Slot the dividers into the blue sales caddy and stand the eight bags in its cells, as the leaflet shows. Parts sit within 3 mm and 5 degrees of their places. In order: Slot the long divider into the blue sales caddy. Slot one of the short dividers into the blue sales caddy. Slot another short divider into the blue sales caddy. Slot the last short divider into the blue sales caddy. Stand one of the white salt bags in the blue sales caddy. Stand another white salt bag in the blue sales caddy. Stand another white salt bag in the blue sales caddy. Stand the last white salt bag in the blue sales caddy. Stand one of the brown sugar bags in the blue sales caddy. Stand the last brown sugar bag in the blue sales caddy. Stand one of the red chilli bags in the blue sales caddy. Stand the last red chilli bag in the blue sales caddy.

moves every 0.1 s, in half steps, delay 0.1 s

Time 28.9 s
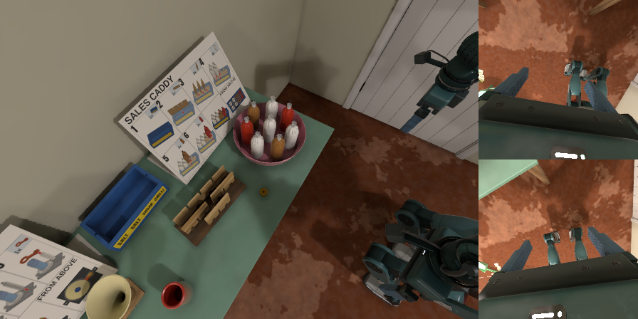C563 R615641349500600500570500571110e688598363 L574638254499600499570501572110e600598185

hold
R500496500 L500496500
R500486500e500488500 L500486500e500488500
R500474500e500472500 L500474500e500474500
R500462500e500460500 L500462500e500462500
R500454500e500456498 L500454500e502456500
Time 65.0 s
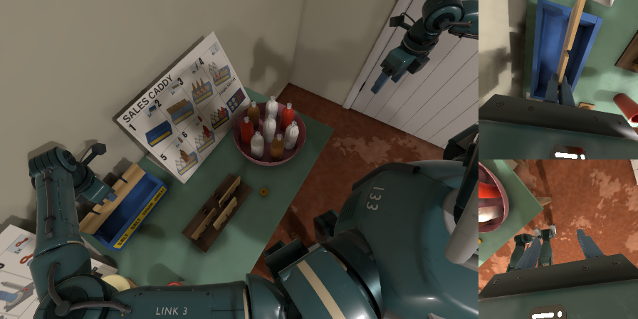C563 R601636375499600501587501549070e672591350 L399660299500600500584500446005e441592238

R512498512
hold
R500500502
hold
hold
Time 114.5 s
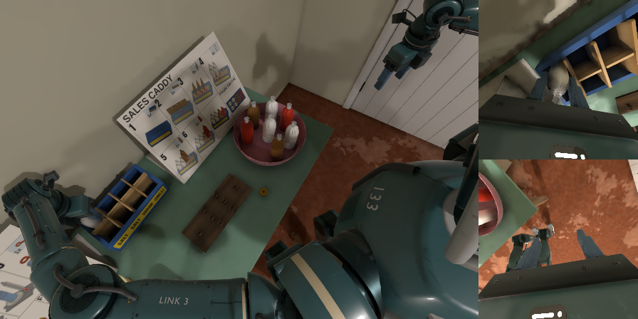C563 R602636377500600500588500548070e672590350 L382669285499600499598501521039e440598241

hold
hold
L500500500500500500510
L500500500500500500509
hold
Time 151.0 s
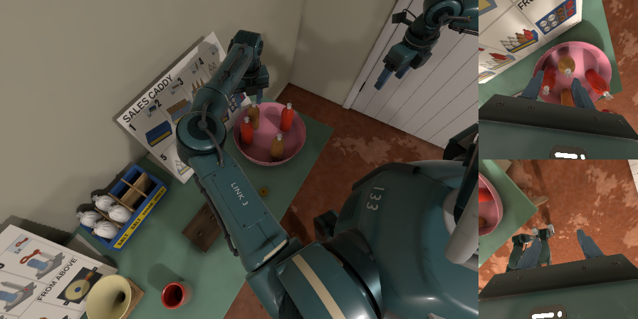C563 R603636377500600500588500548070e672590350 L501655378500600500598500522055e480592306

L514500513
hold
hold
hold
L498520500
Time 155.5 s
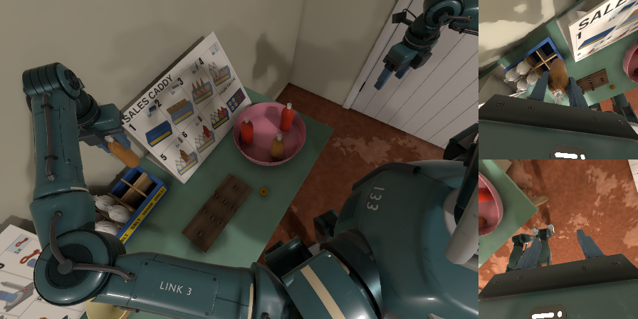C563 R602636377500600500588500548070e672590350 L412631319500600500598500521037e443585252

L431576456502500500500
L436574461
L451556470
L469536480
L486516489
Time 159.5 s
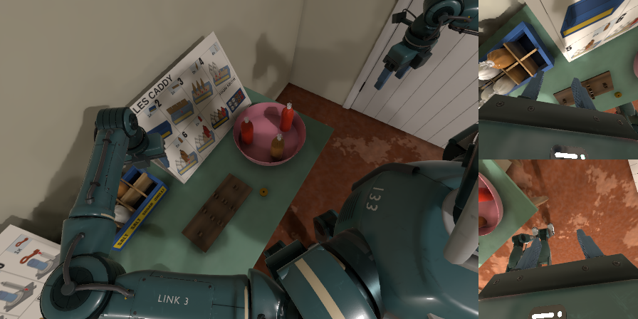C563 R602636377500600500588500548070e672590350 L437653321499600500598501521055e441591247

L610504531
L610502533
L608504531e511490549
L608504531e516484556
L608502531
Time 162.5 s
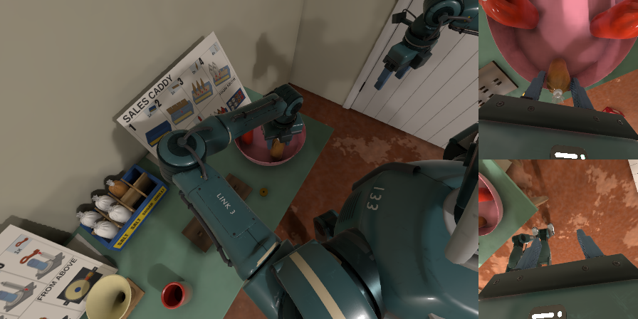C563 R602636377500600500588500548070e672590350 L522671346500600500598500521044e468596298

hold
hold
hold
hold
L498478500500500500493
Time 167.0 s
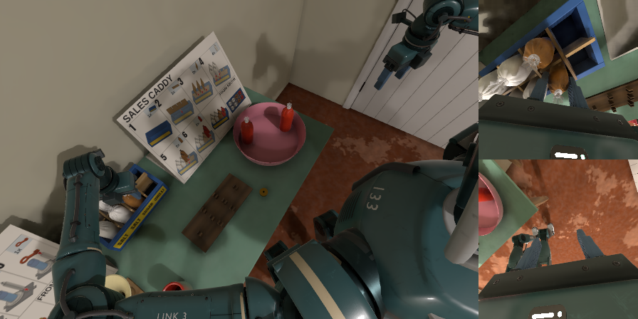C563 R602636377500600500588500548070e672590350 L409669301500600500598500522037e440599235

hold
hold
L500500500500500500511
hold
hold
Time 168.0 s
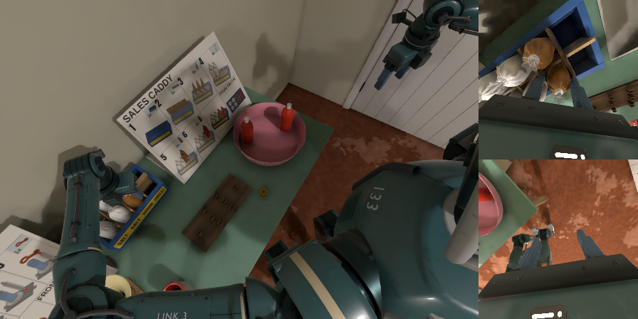C563 R602636377500600500588500548070e672590350 L408666301500600500598500522055e440598235

L502428500
L509424504
L527442517
L550470534
L574490551
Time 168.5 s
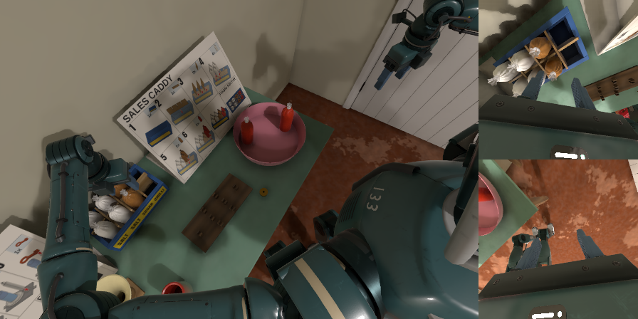C563 R602636377500600500588500548070e672590350 L414653305500600501598500522055e441594235

L588500560e500486541
L595504565e501488547
L595502565e503488558
L595504565498500500500e506492562
L593504565e510494567
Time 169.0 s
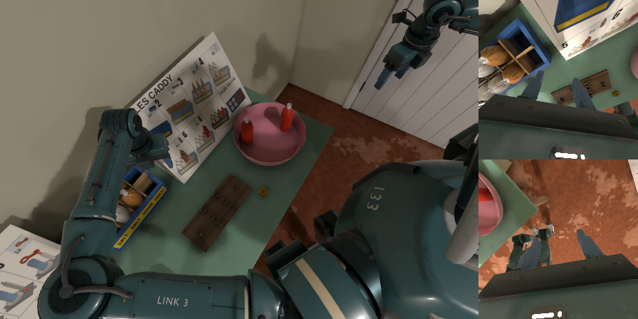C563 R602636377500600500588500548070e672590350 L438653322500600500598500522055e441591248

L595504565e513496570
L596502563e517494570
L596502563e523492574
L593502565
L593504565
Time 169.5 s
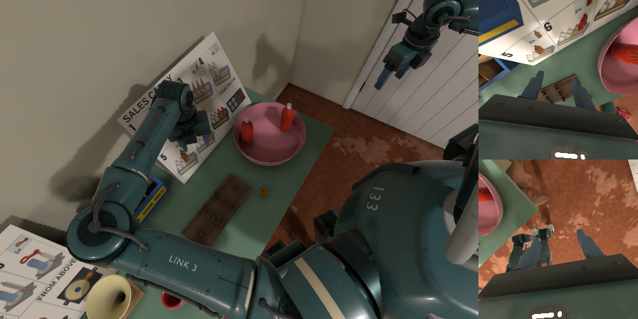C563 R602636377500600500588500548070e672590350 L463654340500600500598500522055e447589268

L595504565
L595504565
L593502565e552496577
L586502559e555496572
L577502554e553498561
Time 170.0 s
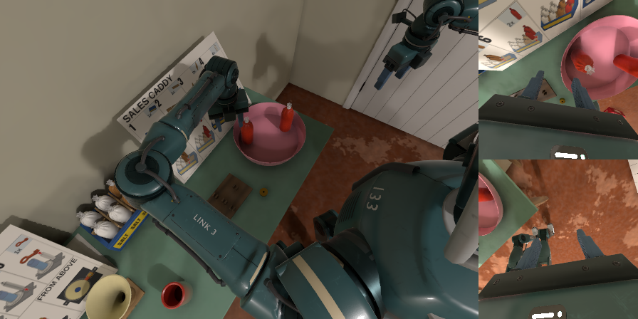C563 R602636377500600500588500548070e672590350 L488654357500600500598500522055e459589289

L556504537
L534500523
L514500511
hold
hold
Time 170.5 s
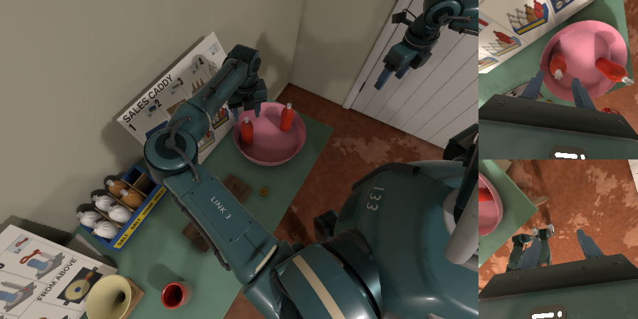C563 R602636377500600500588500548070e672590350 L496655363500600500598500522055e466590296

hold
L498518502
L497540504
L500562502
L500568500500500500495
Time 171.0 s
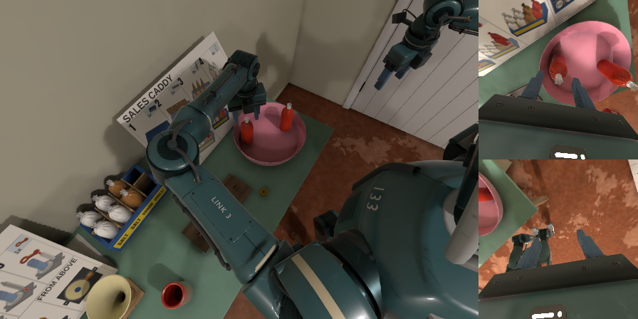C563 R602636377500600500588500548070e672590350 L496662364500600500598500522055e466594296

L500556500
L500536500
L500516500
L500506500
hold
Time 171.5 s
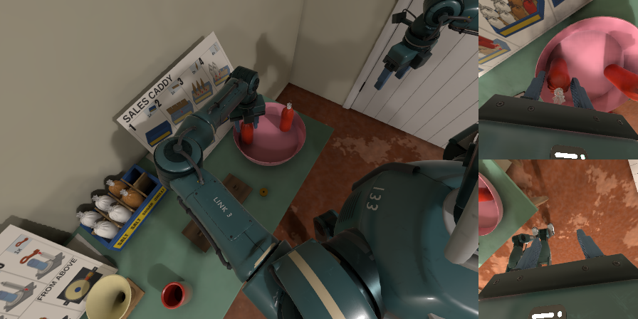C563 R602636377500600500588500548070e672590350 L496671363500600500598500522050e466599297

L500500500500500500483
hold
hold
hold
hold
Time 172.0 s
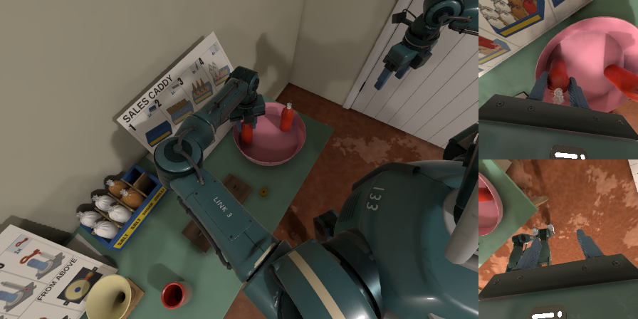C563 R602636377500600500588500548070e672590350 L496671363500600500598500522037e466599297

hold
hold
L500478500500500500496
L500450500e498470498
L497418495e494454491
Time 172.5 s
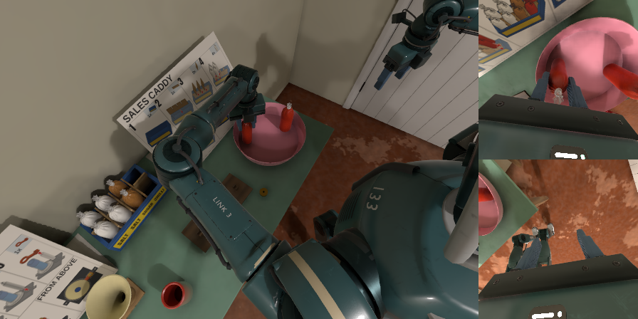C563 R602636377500600500588500548070e672590350 L496666363500600500598500522035e466596297

L490400486e487446481
L477396469e474446465
L462406454e464454452
L445428438e454462434
L432448428
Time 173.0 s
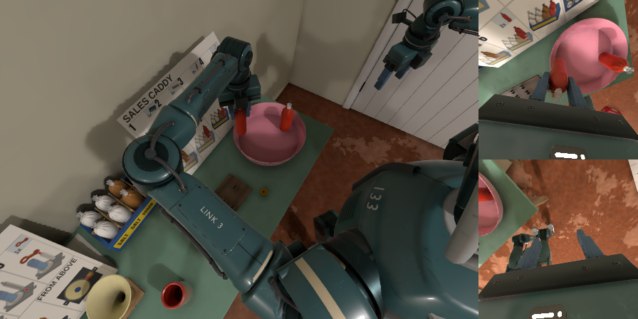C563 R602636377499600500588500548070e672590350 L488642354500600501598500522034e458583286

L423470424
L414488427
L410498430
L407500435e465508418
L401500442e474504424
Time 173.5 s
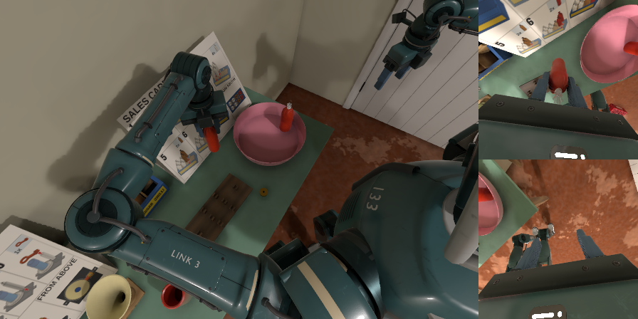C563 R602636377499600500588500548070e672590350 L466638335500600500598500522034e446584263

L398500448
L395500455
L393500463
L392500471500502500500
L389500475
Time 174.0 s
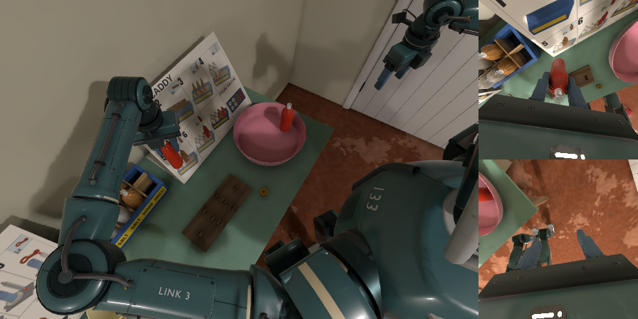C563 R602636377499600500588500548070e672590350 L438638323501600500598499522034e442587249

L387502482e499504494
L388506489e502500511
L397526496e503506525
L408544503
L432546505
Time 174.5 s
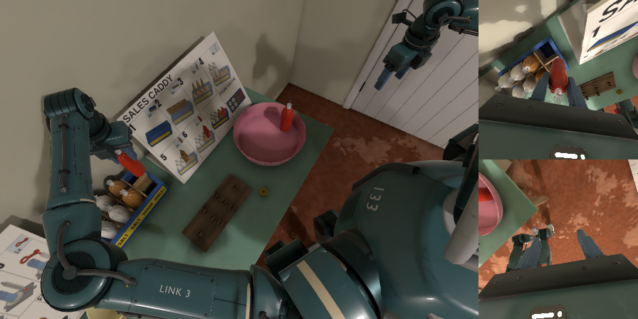C563 R603636377500600500588500548070e672590350 L410643320501600499598499521034e442590253

L456536506
L481518504
hold
hold
L500500500502498500500
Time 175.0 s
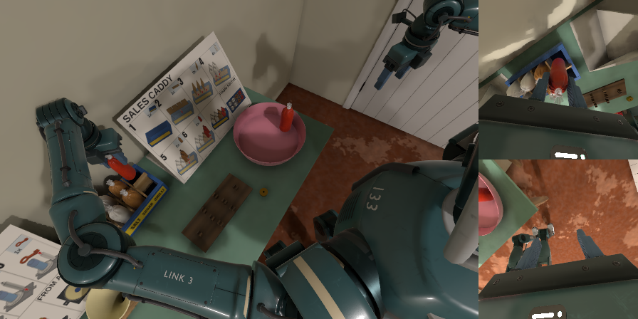C563 R602636377500600500588500548070e672590350 L404648320500600499598500521034e443592256

hold
hold
L500512502
L500528502
L500552502
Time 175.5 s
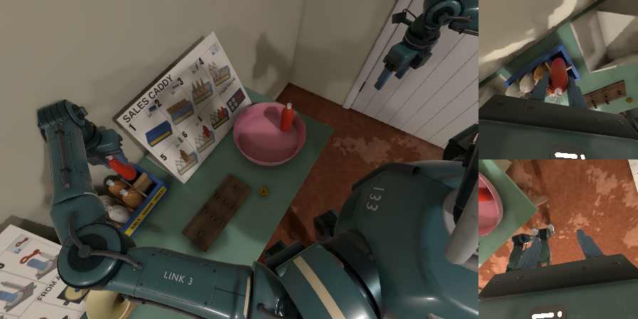C563 R603636377500600500588500548070e672590350 L404651321500600500598500522034e443593256

L500570500
L500576498
L500568500
L500548500e501514504
L502526500e499506504
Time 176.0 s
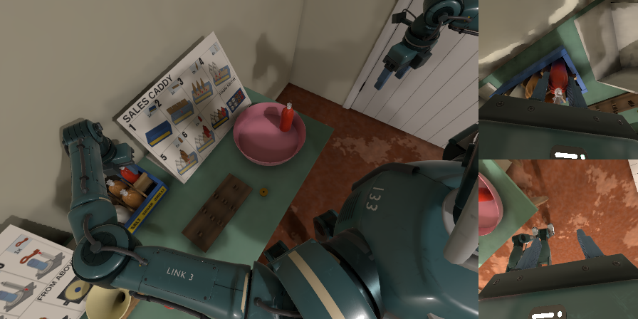C563 R602636377500600500588500548070e672590350 L404668320500600500598500522034e442600257

L502510500e498500502
hold
L500502500
hold
L500502500500500500513
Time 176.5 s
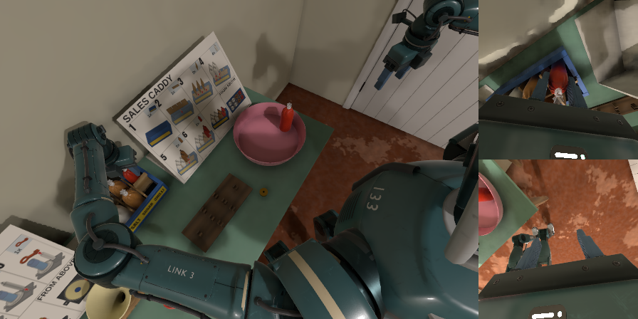C563 R603636377500600500588500548070e672590350 L404669320500600500598500522034e442600257

hold
hold
hold
hold
hold
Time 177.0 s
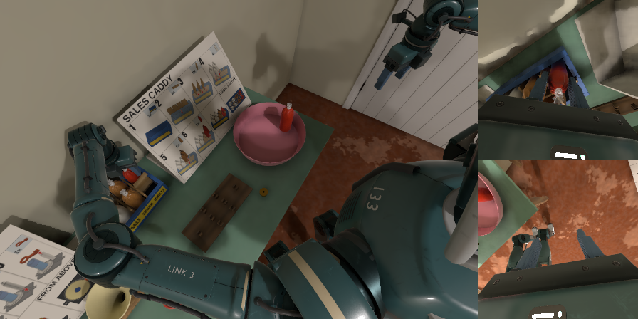C563 R602636377500600500588500548070e672590350 L404669320500600500598500522047e442600257

hold
hold
L500476500500500500508
L500450500
L506418501
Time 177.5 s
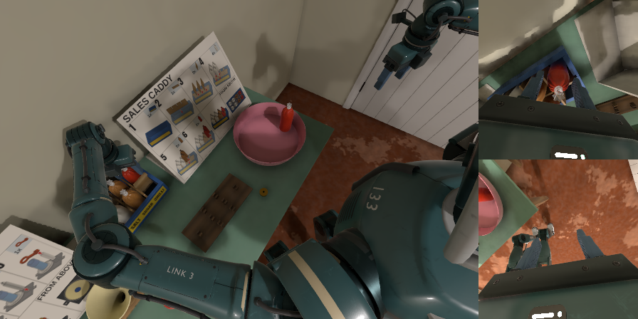C563 R602636377500600500588500548070e672590350 L404664320500600500598500522055e442598257

L513400505
L532396512
L555406521e504456499
L576428531498502500500e507460505
L591450536
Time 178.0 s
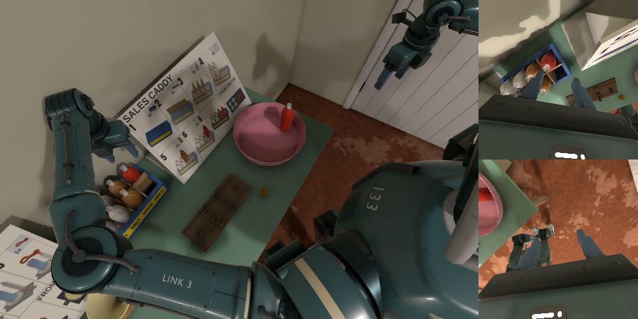C563 R602636377500600500588500548070e672590350 L415640325500600500598500521055e443588256

L600476542
L604490542
L605498545
L605500545e513488537
L605502545e516488542
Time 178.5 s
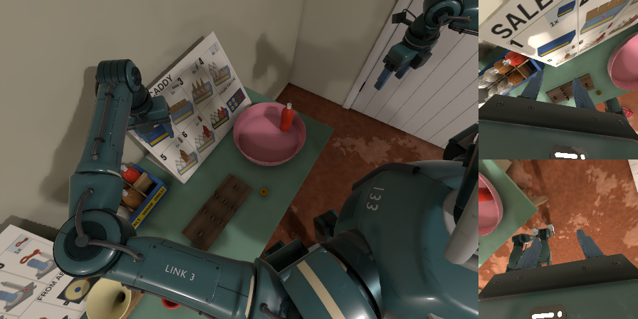C563 R602636377500600500588500548070e672590350 L442637337500600500598500521055e445585262

L606500543e520488547
L606502543e524490554
L605500545500500500500
L605500545
L605500545
